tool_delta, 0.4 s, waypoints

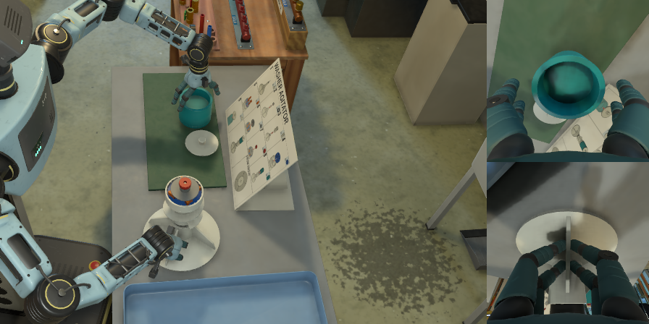R -32 1459 802, 15 88 45, -94 0 33, 1, tips 19 -8 130, 19 9 131, -19 8 131, -19 -9 131. L 8 1410 1347, 0 100 0, 81 0 59, 112, tips 18 75 125, 19 -75 125, -19 -75 126, -19 75 125. Base. Camera 1516, 9 79 61, 99 -12 0

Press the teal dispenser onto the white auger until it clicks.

R500500500500500500499t500508497i500482491m500486494r500518491 L500500517500500500500i500500500m500500500r500500500 B500500500
